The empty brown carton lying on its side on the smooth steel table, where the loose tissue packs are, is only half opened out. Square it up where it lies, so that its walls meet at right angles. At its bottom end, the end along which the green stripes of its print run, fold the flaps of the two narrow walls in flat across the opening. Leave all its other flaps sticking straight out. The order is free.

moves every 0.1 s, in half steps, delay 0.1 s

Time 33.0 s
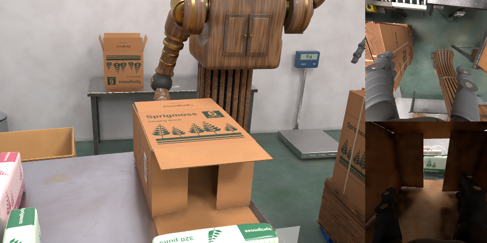C522 R517646520536497407407492464126t500424645i523574646m500574647r477574647e481614655 L671563568500600500402500482126t500576645i523426647m500426647r477426647e681463643

R516500431506502494500
R513500438506502494500
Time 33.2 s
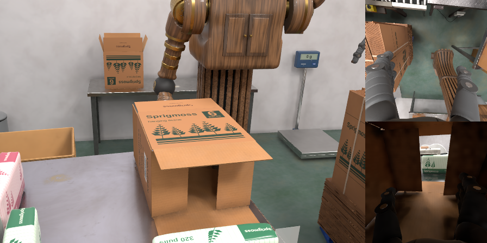C522 R519646512535498406406495465126t500424645i523574646m500574647r477574647e485616648 L671563568500600500402500482126t500576645i523426647m500426647r477426647e681463643

R512500443506504494500
R508498467 L499498503
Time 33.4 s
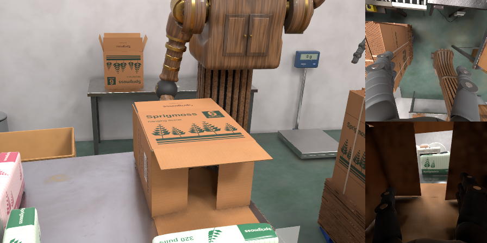C522 R520646505534499406406498466126t500424645i523574646m500574647r477574647e487618641 L671563568500600500402500482126t500576645i523426647m500426647r477426647e681463643

hold
L499500498
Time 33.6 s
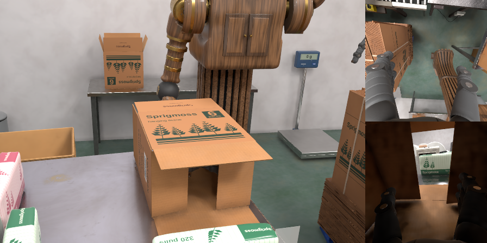C522 R521646502533500406406499467126t500424645i523574646m500574647r477574647e490619637 L671563569500600500402500482126t500576645i523426647m500426647r477426647e681463643

R497500502
hold
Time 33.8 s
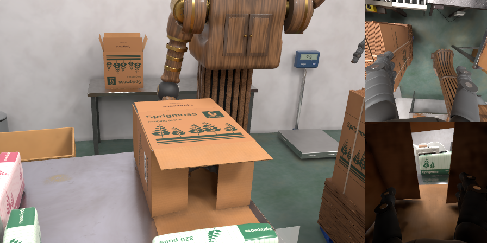C522 R521646502533500406406499467126t500424645i523574646m500574647r477574647e489619637 L671563568500600500402500483126t500576645i523426647m500426647r477426647e681463643

hold
hold
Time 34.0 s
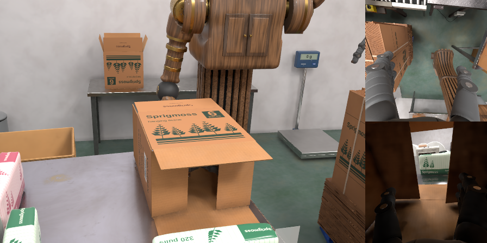C522 R521646502533500406406499467126t500424645i523574646m500574647r477574647e489619637 L671563568500600500402500483126t500576645i523426647m500426647r477426647e681463642

hold
R504498502
hold
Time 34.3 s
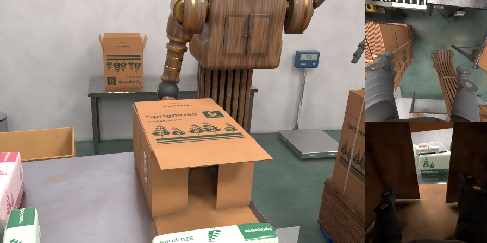C522 R521646502533500406406499467126t500424645i523574646m500574647r477574647e489619637 L671563568500600500402500483126t500576645i523426647m500426647r477426647e681463642

hold
R500500500
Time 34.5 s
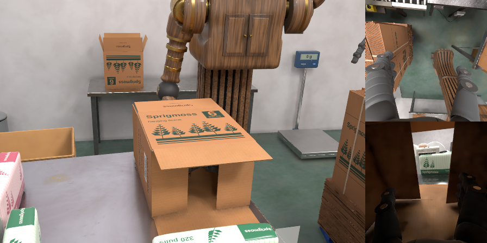C522 R521646502533500406406499467126t500424645i523574646m500574647r477574647e490619638 L671563568500600500402500482126t500576645i523426647m500426647r477426647e681463643

hold
R502500492
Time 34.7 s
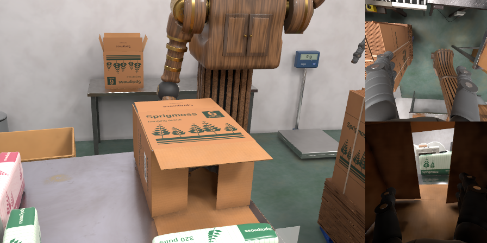C522 R521646502533500406406499467126t500424645i523574646m500574647r477574647e490619638 L671563568500600500402500482126t500576645i523426647m500426647r477426647e681463643

R505500478
R505498474
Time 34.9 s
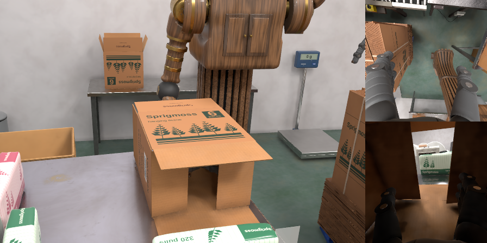C522 R521646501533500406406499467126t500424645i523574646m500574647r477574647e490619637 L671563568500600500402500483126t500576645i523426647m500426647r477426647e682463643

R507498472 L500498500
R509500476 L502500499
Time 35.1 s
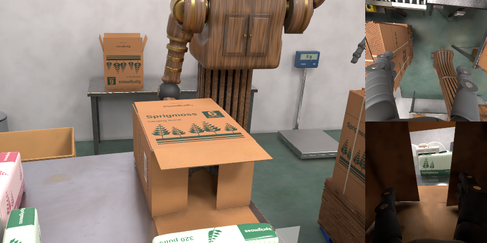C522 R522646499533500406406499467126t500424645i523574646m500574647r477574647e491619634 L671563569500600500402500483126t500576645i523426647m500426647r477426647e682463643

R506500480 L502500499
R505500485
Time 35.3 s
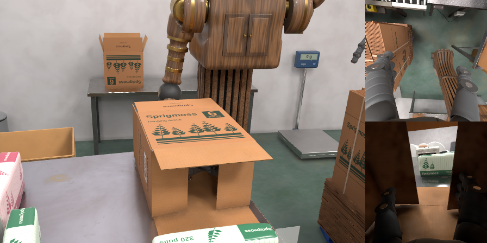C522 R522646496533500406406499467126t500424645i523574646m500574647r477574647e492619631 L671563568500600500402500482126t500576645i523426647m500426647r477426647e682463643

R503498489
R501498494
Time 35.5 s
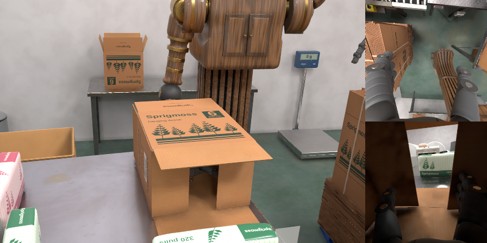C522 R523646494533500406406499467126t500424645i523574646m500574647r477574647e493619630 L671563568500600500402500482126t500576645i523426647m500426647r477426647e682463643

hold
R498500501
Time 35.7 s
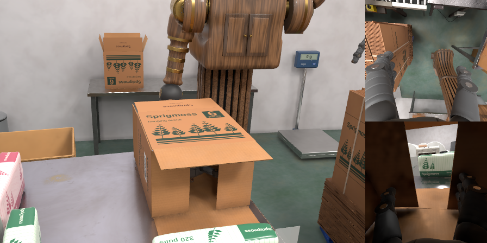C522 R523646493533500406406499467126t500424645i523574646m500574647r477574647e493619629 L671563568500600500402500482126t500576645i523426647m500426647r477426647e682463643

hold
L500500500
R495498515
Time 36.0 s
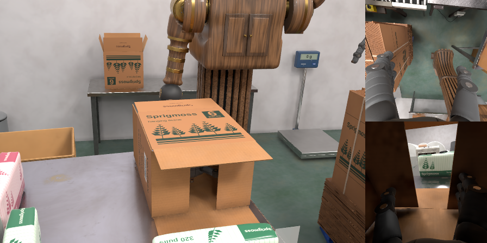C522 R523646493533500406406499467126t500424645i523574646m500574647r477574647e493619629 L671563568500600500402500482126t500576645i523426647m500426647r477426647e682463643

R488496538
R482498563
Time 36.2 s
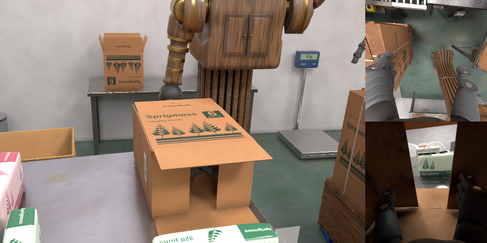C522 R523646494533500406406499467126t500424645i523574646m500574647r477574647e492619630 L671563568500600500402500482126t500576645i523426647m500426647r477426647e681463643

R479498581
R478498591
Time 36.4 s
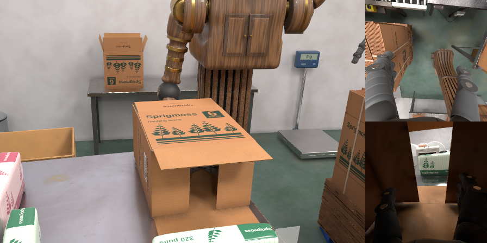C522 R521646501533500406406499467126t500424645i523574646m500574647r477574647e490619636 L671563568500600500402500482126t500576645i523426647m500426647r477426647e681463643

R480498597500498500500
R482500600
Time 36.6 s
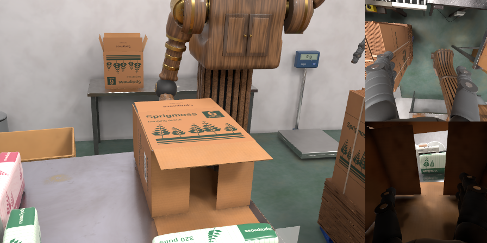C522 R519646511533500406406499467126t500424645i523574646m500574647r477574647e486617646 L671563568500600500402500482126t500576645i523426647m500426647r477426647e681463643

R485500601499498498500
R486500603
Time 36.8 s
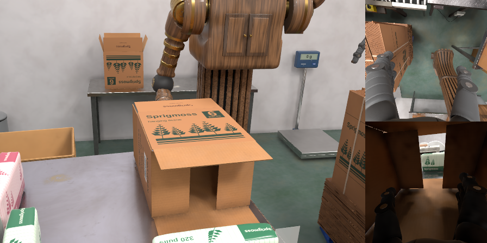C522 R516646522534501406406499466126t500424645i523574646m500574647r477574647e482614656 L671563568500600500402500482126t500576645i523426647m500426647r477426647e681463643

R484498604496500498500
R482498605496502498500 L499498503
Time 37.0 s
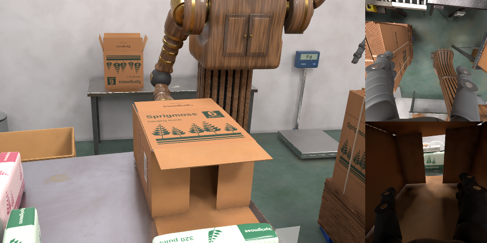C522 R515646533535501406406500465126t500424645i523574646m500574647r477574647e479610665 L671563568500600500402500482126t500576645i523426647m500426647r477426647e682463643

R481500603496502498500
R479500600493504497500 L498500497
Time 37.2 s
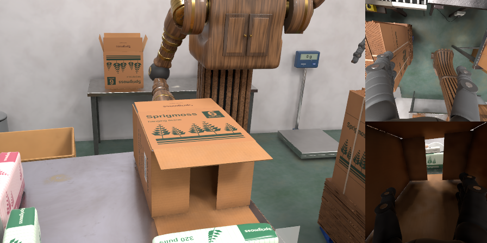C522 R513646545534499406406500466126t500424645i523574646m500574647r477574647e477605673 L671563569500600500402500482126t500576645i523426647m500426647r477426647e681463643

R476502599493506497500
R477502601495506499500
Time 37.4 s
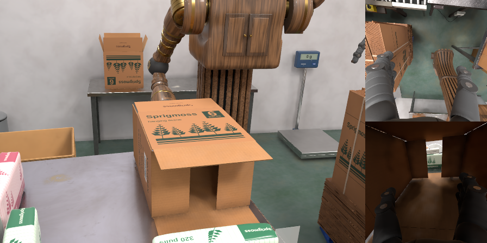C522 R511646557533497406405500467126t500424645i523574646m500574647r477574647e476599681 L671563568500600500402500482126t500576645i523426647m500426647r477426647e681463643

R475504602493508500500
R475506602492510498500
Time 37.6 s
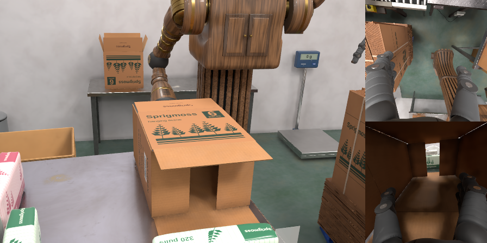C522 R508646568530495405405500470126t500424645i523574646m500574647r477574647e476594688 L671563568500600500402500483126t500576645i523426647m500426647r477426647e681463642

R474510600492510498500
R474514596492508498500
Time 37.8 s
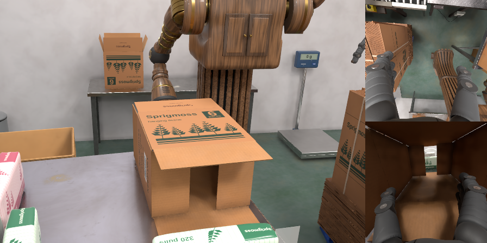C522 R505646579526493404404500473126t500424645i523574646m500574647r477574647e477589693 L671563568500600500402500482126t500576645i523426647m500426647r477426647e681463643

R474516591495510499500
R477516585495510499500
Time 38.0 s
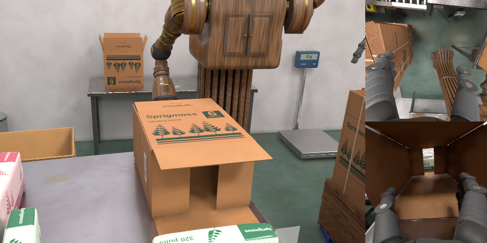C522 R502648590523490403403500477126t500424645i523574646m500574647r477574647e478585697 L671563569500600500402500482126t500576645i523426647m500426647r477426647e681463643

R480514575495510499500
R485510556
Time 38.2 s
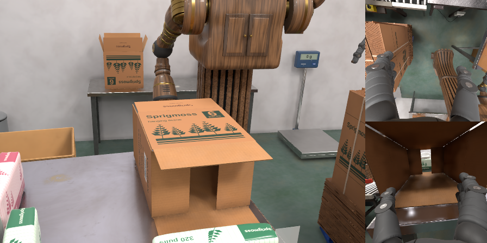C522 R499650600519488403402500481126t500424645i523574646m500574647r477574647e480583700 L671563568500600500402500482126t500576645i523426647m500426647r477426647e681463643

R492506526497502499500 L501498502
hold
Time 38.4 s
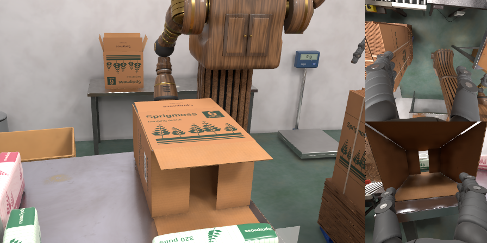C522 R497651607516487402401500484126t500424645i523574646m500574647r477574647e482582702 L671563568500600500402500483126t500576645i523426647m500426647r477426647e681463643

hold
hold
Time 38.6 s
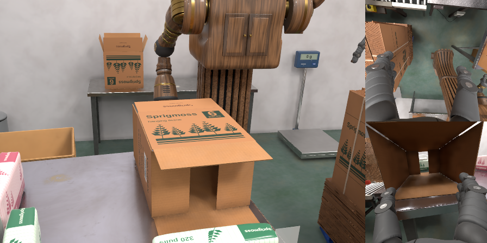C522 R497651608516485402401500484126t500424645i523574646m500574647r477574647e482582701 L671563569500600500402500483126t500576645i523426647m500426647r477426647e681463643

L501500502
R502498499
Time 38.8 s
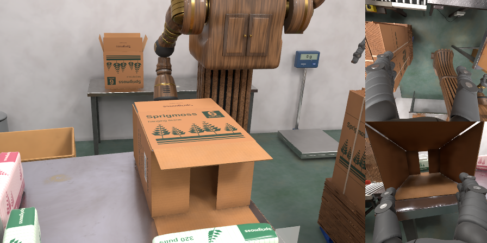C522 R497651607516486402401500484126t500424645i523574646m500574647r477574647e482582701 L671563568500600500402500482126t500576645i523426647m500426647r477426647e681463643

R500500500
hold
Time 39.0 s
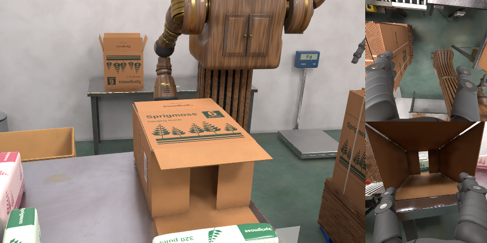C522 R497651607516486402401500484126t500424645i523574646m500574647r477574647e482582701 L671563568500600500402500482126t500576645i523426647m500426647r477426647e682463643

hold
hold
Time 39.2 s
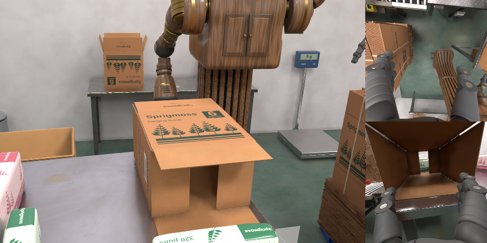C522 R497651607516486402401500484126t500424645i523574646m500574647r477574647e482583701 L671563569500600500402500482126t500576645i523426647m500426647r477426647e682463643

hold
hold
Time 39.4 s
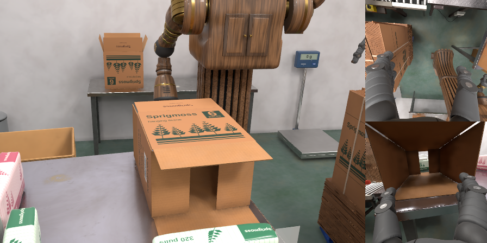C522 R497651607516486402401500484126t500424645i523574646m500574647r477574647e482583701 L671563568500600500402500482126t500576645i523426647m500426647r477426647e682463643

hold
hold
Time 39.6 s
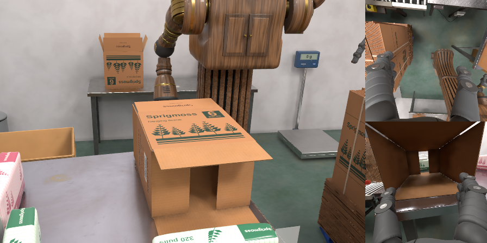C522 R497651607516486402401500484126t500424645i523574646m500574647r477574647e482583701 L671563568500600500402500482126t500576645i523426647m500426647r477426647e682463643

hold
hold
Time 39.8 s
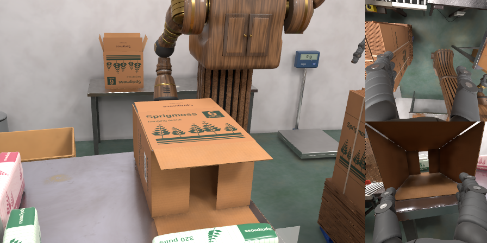C522 R497651607516486402401500484126t500424645i523574646m500574647r477574647e482583701 L671563568500600500402500482126t500576645i523426647m500426647r477426647e682463643

hold
hold
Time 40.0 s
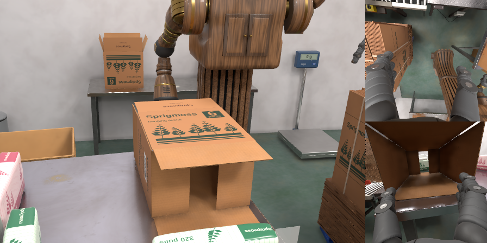C522 R497651606516486402401500484126t500424645i523574646m500574647r477574647e482583701 L671563568500600500402500482126t500576645i523426647m500426647r477426647e682463643

R499498503 L499498503
L497498499
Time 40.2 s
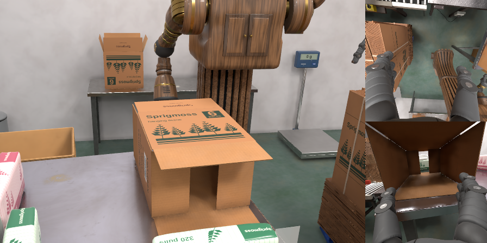C522 R497651606516486402401500483126t500424645i523574646m500574647r477574647e482583701 L672563569500600500402500482126t500576645i523426647m500426647r477426647e682463643

hold
R499500498
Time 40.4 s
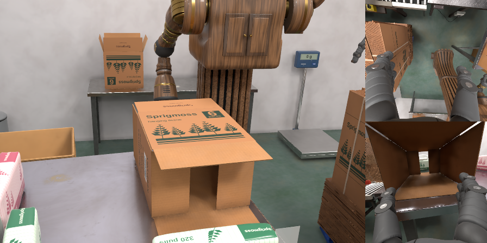C522 R497651607516486402401500484126t500424645i523574646m500574647r477574647e482582701 L671563569500600500402500482126t500576645i523426647m500426647r477426647e681463643

hold
L501500502
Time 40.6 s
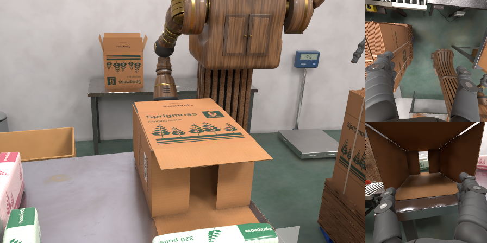C522 R497651606516486402401500484126t500424645i523574646m500574647r477574647e482582701 L671563568500600500402500483126t500576645i523426647m500426647r477426647e681463643

hold
hold
hold
hold
hold
R499500503
L500498504
hold
hold
L502500499
R500498500
hold
hold
hold
hold
hold
hold
hold
hold
hold
hold
hold
hold
L498498504
R499500503 L497498499
hold
hold
hold
hold
hold
hold
hold
hold
L501500502
hold
hold
R498500501 L499498503
hold
R501500497
L502500499
R502498499
hold
hold
hold
hold
hold
hold
hold
hold
hold
L498500501
hold
L499498503
L498500497
L499500494
hold
hold
hold
hold
hold
L501500502
hold
hold
R500500500 L501498502
R501500497 L502500499
hold
L500500500
hold
hold
hold
hold
hold
hold
hold
hold
hold
hold
hold
hold
hold
hold
R499500503
hold
R499500498
hold
hold
hold
hold
hold
hold
hold
hold
R501498502
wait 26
R499500503
R499500503
hold
hold
hold
hold
hold
hold
hold
hold
hold
hold
hold
hold
hold
R500500500
hold
R499498503
done
